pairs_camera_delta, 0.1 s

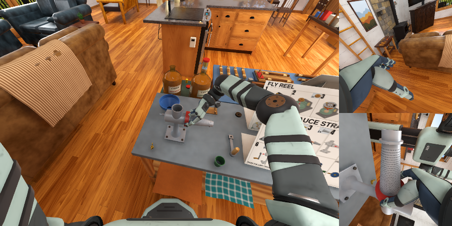R 95 24 632, -74 35 58, -21 70 -69, 71, tips 13 0 105, 20 84 106, 6 83 105, -8 36 46. L -444 -142 258, -28 25 93, 82 -44 37, 81, tips 13 10 103, 18 -89 104, 3 -89 105, -11 -90 102. Base. Head 0 50. Camera 678, 0 -64 -77

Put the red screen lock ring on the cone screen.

R: position x=+1 y=+1 z=-2 rotation rx=+0.4 ry=-0.8 rz=+1.3 grip=-14 thumb thumb_x=+0 thumb_y=+4 thumb_z=+0 index index_x=+0 index_y=-2 index_z=+0 middle middle_x=+0 middle_y=-3 middle_z=+0 ring ring_x=+0 ring_y=+0 ring_z=+0 | L: position x=+0 y=+0 z=+0 rotation rx=-0.1 ry=+0.0 rz=+0.0 | base forward=+0 left=+0 turn_left=+0.0
